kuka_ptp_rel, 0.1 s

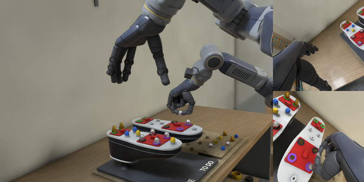R joints 28 48 -64 102 20 -93 45, 524 -96 178, 0 -1 -100, 100 1 0, 4, tips 18 33 106, 18 59 108, 6 45 63, -10 42 56, -22 42 51. L joints -44 102 57 123 -81 -104 -77, 393 266 380, 0 0 -100, -100 0 0, 96, tips 15 12 123, 21 -106 124, 4 -106 125, -13 -107 122, -28 -104 102. Torso joints 675. Base. Camera 2 747 482, 64 -74 -20, -77 -64 -6

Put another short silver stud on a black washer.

R: PTP_REL {A1 -2.36, A2 0.97, A3 0.28, A4 -2.72, A5 0.67, A6 2.10, A7 -0.62}
R: GRIP(0.0)
L: PTP_REL {A1 -0.03, A2 0.05, A3 -0.14, A4 -0.02, A5 -0.10, A6 -0.06, A7 0.03}
